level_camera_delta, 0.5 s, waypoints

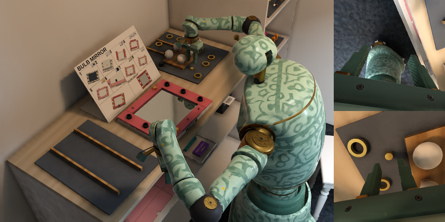R 70 1177 1657, 0 100 -1, -78 1 62, 30. L -62 1100 864, -1 100 1, -25 -1 97, 72. Base. Camera 2029, -4 68 73, 100 5 0

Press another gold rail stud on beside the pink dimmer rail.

R500548499500500501500 L500500500
